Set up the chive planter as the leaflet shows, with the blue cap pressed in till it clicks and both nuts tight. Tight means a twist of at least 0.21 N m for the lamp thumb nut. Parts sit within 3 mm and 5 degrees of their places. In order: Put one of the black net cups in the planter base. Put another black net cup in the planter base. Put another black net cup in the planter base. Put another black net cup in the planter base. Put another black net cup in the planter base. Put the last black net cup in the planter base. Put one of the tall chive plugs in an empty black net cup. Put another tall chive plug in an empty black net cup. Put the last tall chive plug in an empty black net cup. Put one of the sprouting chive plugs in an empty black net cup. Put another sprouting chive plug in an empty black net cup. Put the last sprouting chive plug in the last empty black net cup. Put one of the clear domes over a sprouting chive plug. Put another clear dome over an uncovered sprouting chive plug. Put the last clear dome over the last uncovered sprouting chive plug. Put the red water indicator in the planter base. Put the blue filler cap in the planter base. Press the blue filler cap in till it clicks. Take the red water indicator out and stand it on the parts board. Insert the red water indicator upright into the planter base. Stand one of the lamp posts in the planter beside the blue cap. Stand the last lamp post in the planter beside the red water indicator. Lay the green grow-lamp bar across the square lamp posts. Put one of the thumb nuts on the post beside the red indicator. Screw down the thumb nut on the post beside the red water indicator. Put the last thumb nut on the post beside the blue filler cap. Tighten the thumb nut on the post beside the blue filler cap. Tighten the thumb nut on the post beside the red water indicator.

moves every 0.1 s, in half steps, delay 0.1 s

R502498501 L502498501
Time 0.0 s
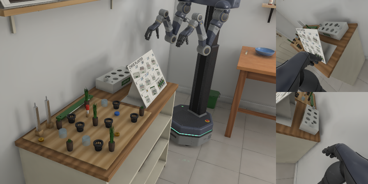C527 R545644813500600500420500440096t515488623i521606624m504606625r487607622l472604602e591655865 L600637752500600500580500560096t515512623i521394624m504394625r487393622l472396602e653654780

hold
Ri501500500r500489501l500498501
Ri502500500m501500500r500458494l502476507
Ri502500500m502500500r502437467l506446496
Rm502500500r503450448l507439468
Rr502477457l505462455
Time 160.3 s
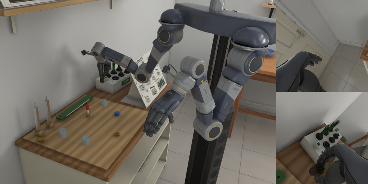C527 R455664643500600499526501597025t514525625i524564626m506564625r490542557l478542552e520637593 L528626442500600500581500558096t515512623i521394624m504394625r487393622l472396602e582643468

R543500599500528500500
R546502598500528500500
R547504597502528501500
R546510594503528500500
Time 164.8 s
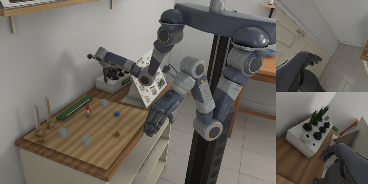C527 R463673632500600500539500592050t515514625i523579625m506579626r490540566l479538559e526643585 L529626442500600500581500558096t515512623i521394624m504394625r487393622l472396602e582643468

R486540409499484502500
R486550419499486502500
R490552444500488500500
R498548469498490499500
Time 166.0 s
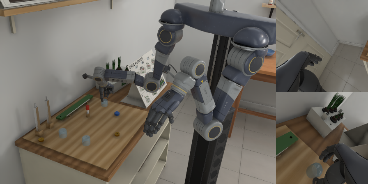C527 R460694611500600500526500597050t515514625i523579625m506579626r490540566l478539559e531646577 L529627442500600500581500558096t515512623i521394624m504394625r487393622l472396602e582643468

R503522500
R503506500
hold
hold
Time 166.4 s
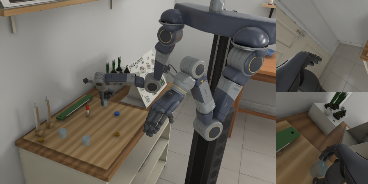C527 R460699611500600500526500597050t515514625i523579625m506579626r490540566l478539559e532646577 L529626442500600500581500558096t515512623i521394624m504394625r487393622l472396602e582643468

Rt500504500i500496500m500495500
Rt500505500i500495500
Rt500505500m500495500
Rt500505500i500495500m500495500
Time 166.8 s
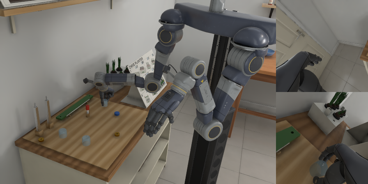C527 R460699611500600500526500597041t515519625i523575625m506574625r490540566l478539559e532646577 L529626442500600500581500558096t515512623i521394624m504394625r487393622l472396602e582643468

Rt500505500i500496500m500495500
Rt500501500i500496500m500495500
Rt500503499i500499500m500499499
Rt500508498i500498499m500497498r500500498l501500498
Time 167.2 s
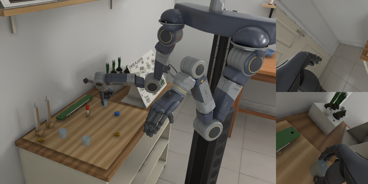C527 R460699611500600500526500597037t515519625i523572625m506571626r490540566l478539559e532646577 L529626442500600500581500558096t515512623i521394624m504394625r487393622l472396602e582643468

R502496501t500510498r500500497
R502484501i500497499m500496499r500500497l501500497
R503470502r500500497
R506448512500498500500r500500497l501500498
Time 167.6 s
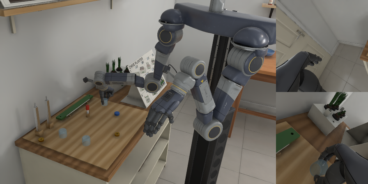C527 R460695611499600500526500597036t515521624i524572625m507572625r490540563l479539556e532646577 L528626442500600500581500558096t515512623i521394624m504394625r487393622l472396602e582643468

R512430525500496500500t501507499r500500497l500500498
R518426547500494500500e506498516
R525432569500494500500r500501497l500501498
R527442583500494500500
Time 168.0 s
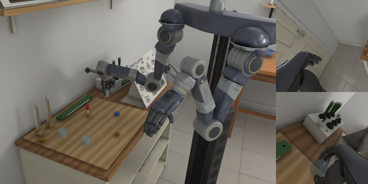C527 R463680622499600500522500598036t516521624i524572625m507572625r490540560l479540554e533646580 L529626442500600500581500558096t515512623i521394624m504394625r487393622l472396602e582643468

R529450587500494500500
R531458591500494500500r500501499l500501499
R532464594500494500500
R532470596500494500500
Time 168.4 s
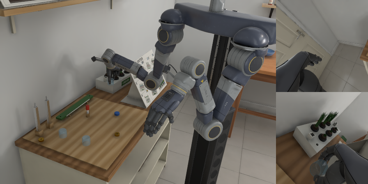C527 R469671642500600499517501599036t516521624i524572625m507572625r490541558l478541553e533645585 L529626442500600500581500558096t515512623i521394624m504394625r487393622l472396602e582643468

R532472596502494501500
R532476596502494501500
R534480598502494501500e484488526
R534484598502494501500e477486523
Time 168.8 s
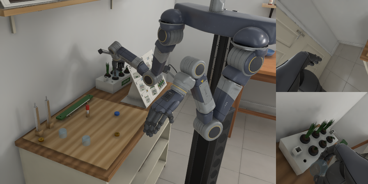C527 R476666664499600500513501599036t516521624i524572625m507572625r490541558l478541552e531642591 L529626442500600500581500558096t515512623i521394624m504394625r487393622l472396602e582643468

R532486596500494500500e473480528
R533488599501494498500e476476537
R533492599503494500500e477472540
R534494600502494501500e474468540
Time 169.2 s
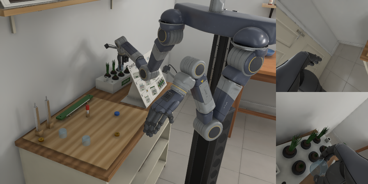C527 R483664686500600499508501600036t516521624i524572625m507571625r490541558l478541552e525637599 L528626442500600500581500558096t515512623i521394624m504394625r487393622l472396602e582643468

R533496599502494501500e475462546
R532504596502494501500e480456549
R530514592502494501500e485450553
R526526575502494501500
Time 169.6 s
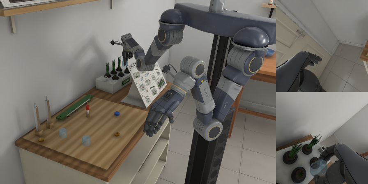C527 R489665708500600499503501600036t516521624i524572625m507571625r490541558l478541552e521626611 L528626442500600500581500558096t515512623i521394624m504394625r487393622l472396602e582643468

R519532553
R510520527503498500500
R504506505
hold
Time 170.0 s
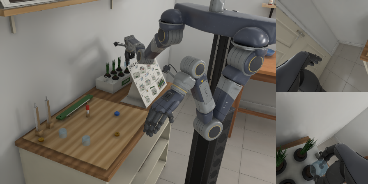C527 R492670715500600500500500600036t516521624i524572625m507571625r490541558l478541552e521622616 L529626442500600500581500558096t515512623i521394624m504394625r487393622l472396602e582643468

hold
hold
hold
R502500501
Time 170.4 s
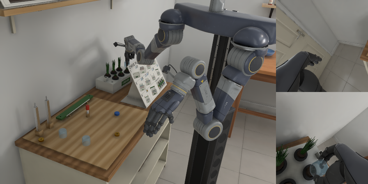C527 R491670715500600500500500600036t516521624i524572625m507571625r490541558l478541552e521622616 L529626442500600500581500558096t515512623i521394624m504394625r487393622l472396602e582643468

hold
hold
hold
R503520495
R503540495
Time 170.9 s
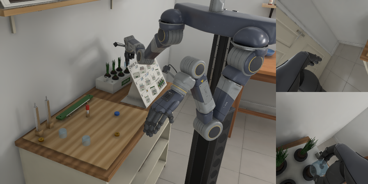C527 R491670715500600500500500600036t516521624i524572625m507571625r490541558l478541552e521622616 L528626442500600500581500558096t515512623i521394624m504394625r487393622l472396602e582643468

R504542498
R503530500
R503516500
R504504498
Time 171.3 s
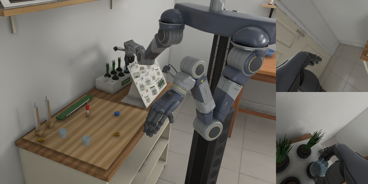C527 R491679715500600500500500600036t516521624i524572625m507571625r490541558l478541552e522623616 L528626442500600500581500558096t515512623i521394624m504394625r487393622l472396602e582643468

hold
hold
hold
hold
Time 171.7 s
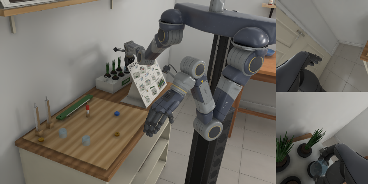C527 R491679714500600500500500600036t516521624i524572625m507571625r490541558l478541552e522623615 L529626442500600500581500558096t515512623i521394624m504394625r487393622l472396602e582643468

Rt500504500i500498500m500498500
R503496500t500501500i500499500m500499500
R503494500t500499500i500502500m500502500
R503490500t500497500i500503500m500503500
R503472500t500496500i500504500m500504500
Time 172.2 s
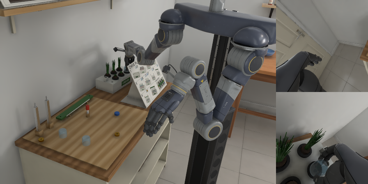C527 R491679715500600500500500600039t516520625i524574625m507573625r490541558l478541552e522623615 L529626442500600500581500558096t515512623i521394624m504394625r487393622l472396602e582643468

R502452494t500495500i500505500m500506500r500500502l500500502
R497446473499496502500i500503500l500500503
R491450447499492502500i500502500r500497504l500500503
R487460422500490500500r500498504l501498504
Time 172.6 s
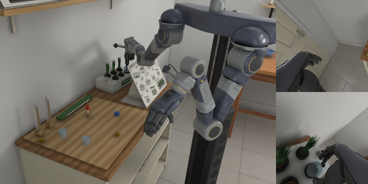C527 R490669711499600500499500600049t515515625i524578625m507579626r490541560l478541555e521627610 L529626442500600500581500558096t515512623i521394624m504394625r487393622l472396602e582643468

R484470405500490500500
R481478398498490499500r500500502l500499503
R480484397498488499500r500500502l500500502
R480488397498488499500
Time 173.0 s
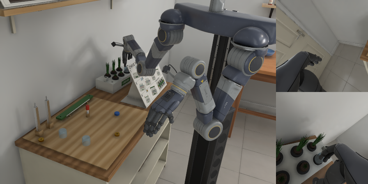C527 R486662690499600501491499600050t515514624i524579625m507579625r490539564l479539558e524638596 L529627442500600500581500558096t515512623i521394624m504394625r487393622l472396602e582643468

R481490396497488500500r500501501
R481492396497488500500r500501501
R480494397498488499500
R478496396498490499500
